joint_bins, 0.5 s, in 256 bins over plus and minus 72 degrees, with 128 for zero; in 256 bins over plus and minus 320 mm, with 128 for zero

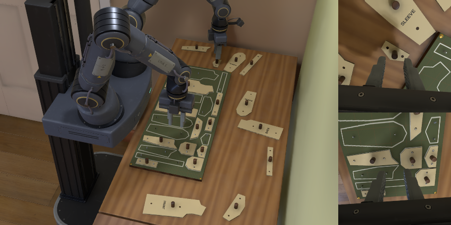R joints -8 23 11 128 -36 42 -42, 332 -134 125, 0 0 -100, 100 0 0, 30. L joints 10 30 -24 111 -11 31 -1, 378 388 55, 0 0 -100, 35 -94 0, 30. Torso joints 528. Base. Camera 612 -1298 1294, -19 71 -68, 97 26 0

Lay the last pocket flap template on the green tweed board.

128 128 128 127 129 129 128 69 128 129 128 128 128 127 128 69 128 128 128 128
